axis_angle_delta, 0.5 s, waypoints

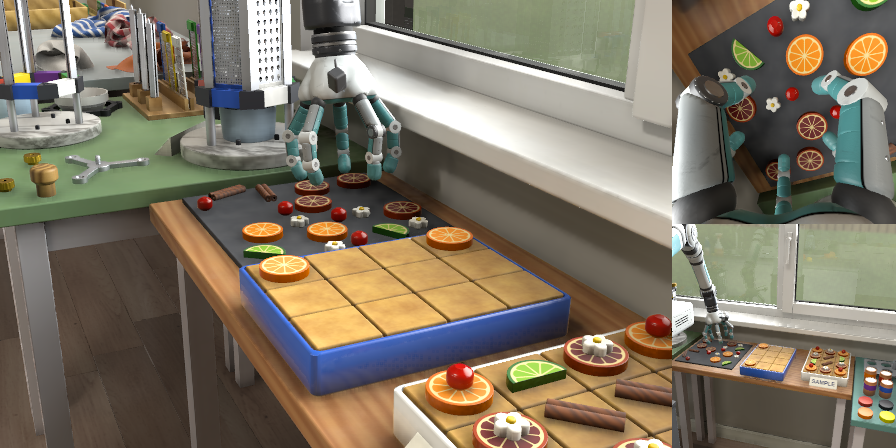R 669 52 73, -1 -20 -98, -21 96 -20, 110, tips 0 -63 147, 59 -19 147, 37 51 147, -37 51 147, -60 -20 147. Base. Camera 212 -940 400, 38 85 -35, 91 -41 -1

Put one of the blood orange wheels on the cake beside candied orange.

position: 0.9 6.4 -1.0; rotation: -0.12 -0.44 0.89 6.8; gripper: 11.1; thumb: 0.0 0.0 0.0; index: 0.0 0.0 0.0; middle: 0.0 0.0 0.0; ring: 0.0 0.0 0.0; little: 0.0 0.0 0.0
base: 0.0 0.0 0.0
